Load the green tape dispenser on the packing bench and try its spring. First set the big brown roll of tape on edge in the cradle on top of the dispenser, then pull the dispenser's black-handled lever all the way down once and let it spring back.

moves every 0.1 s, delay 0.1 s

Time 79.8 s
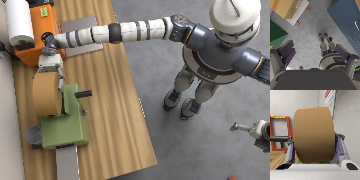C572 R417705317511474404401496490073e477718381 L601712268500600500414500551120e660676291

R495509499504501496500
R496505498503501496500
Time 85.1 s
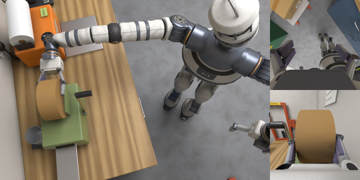C572 R416717315511497401401500489070e477716381 L600712267500600500414500551120e660676291

hold
R501499500500500500535
hold
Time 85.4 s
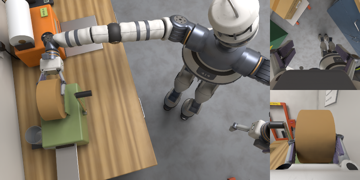C572 R416717315511497401401500489070e477716381 L600712267500600500414500551120e660676291

hold
R501500501
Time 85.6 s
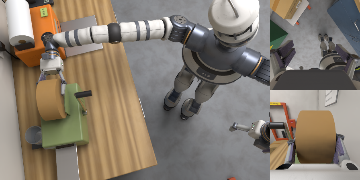C572 R417716315511497401401500489079e477716381 L601712268500600500414500551120e660676291

hold
hold
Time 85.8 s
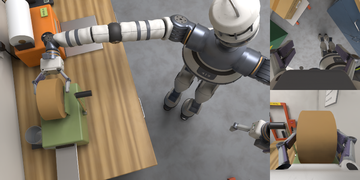C572 R417716315511497401401500489105e477716381 L601712267500600500414500551120e660676291

R500499502
R499496507
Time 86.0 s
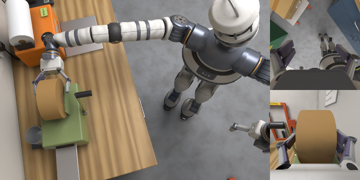C572 R417717315511497401401500489105e477716381 L601712267500600500414500551120e660676291

R498494515500501500500
R496490525
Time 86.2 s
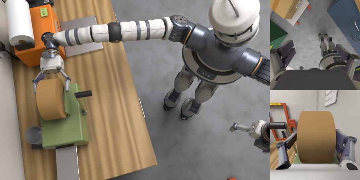C572 R416716317511497401401500489105e477715382 L601712267500600500414500551120e660676291

R496486533500502500500
R497484539
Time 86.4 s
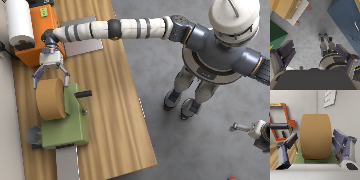C572 R416714322510497401400500490105e477713384 L601712267500600500414500551120e660676291

R501485538500502500460
R507487534500504500460
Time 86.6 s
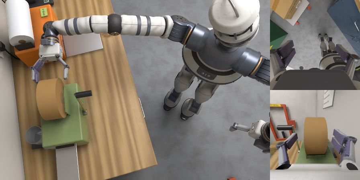C572 R415711330508497400400500492105e478710388 L601712267500600500414500551120e660676291

R517490526499507500460e523445506
R527493517499510500500e532438500
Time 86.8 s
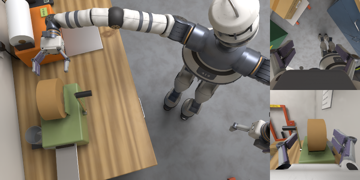C572 R417708336505497400400500495105e480703391 L601712268500600500414500551120e660676291

R534496510499512501500e539441496
R539501501500512501460e539451491
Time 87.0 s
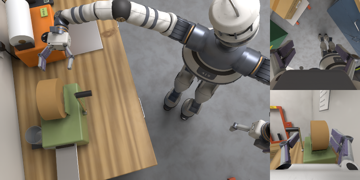C572 R422707339496495400400500504086e486690391 L601712268500600500414500551120e660675292

R541504494500512500460e540460478
R540506486500511500460e538470469
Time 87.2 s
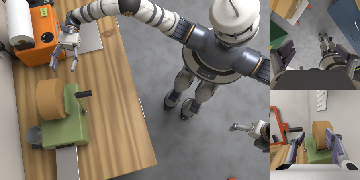C572 R430708339487494401401500513065e494680390 L601712267500600500414500551120e660676291

R536508480500510500460e534481461
R533511476500509500460e530488463
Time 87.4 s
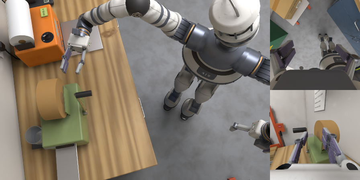C572 R438709337478493403402500522033e502673384 L601712268500600500414500551120e660675292

R530511475500508500476e528490471
R524508480500506500500e522492483
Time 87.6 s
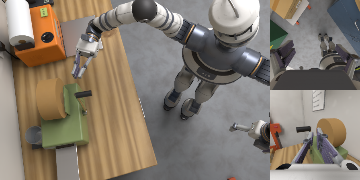C572 R444711332472493404404500528000e508671376 L601712267500600500414500551120e660676291

R516507487500504500500e514496488
R508505493e507498494
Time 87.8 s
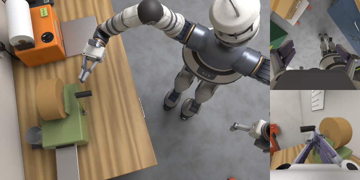C572 R448713328468493406405500533000e512669373 L601712268500600500414500551120e660675292

hold
hold
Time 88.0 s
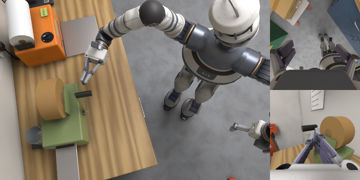C572 R449713327466493406406500534000e514669371 L601712267500600500414500551120e660676291

hold
hold
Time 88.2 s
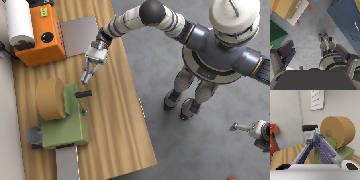C572 R449713327467493406406500533000e514669371 L601712268500600500414500551120e660676291

R500500500
hold
R500499501
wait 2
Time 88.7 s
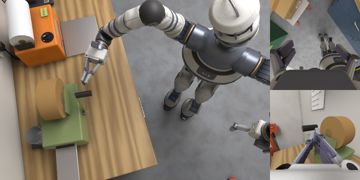C572 R449713327467493406406500533000e514669371 L601712267500600500414500551120e660676291

R499500500
hold
hold
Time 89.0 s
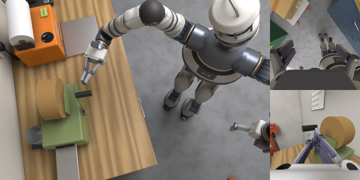C572 R449713327467493406406500533000e514669371 L601712268500600500414500551120e660676291

R501500495
R502499490
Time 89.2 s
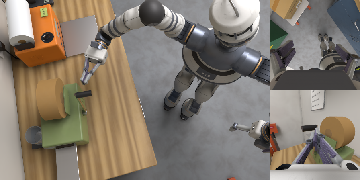C572 R449713327467493406406500533000e514669371 L601712268500600500414500551120e660676291

R503498482501500500500
R504496477503501500500
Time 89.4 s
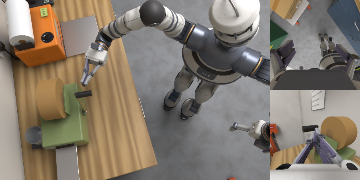C572 R449713324467493406406500533000e514669371 L601712268500600500414500551120e660676291

R505494471507502499500
R506492467511503498500e537497473
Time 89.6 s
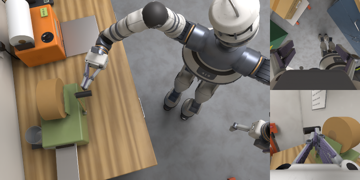C572 R450712320467495406406499534000e516668369 L601712268500600500414500551120e660676291

R507492462514503497500e542500469
R508494459516503497500e542502472
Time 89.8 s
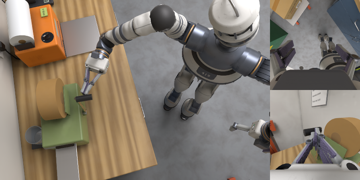C572 R451711313465503406406498535000e523667364 L601712268500600500414500551120e660676291

R508496458517503497500e537505476
R508500459517503497500
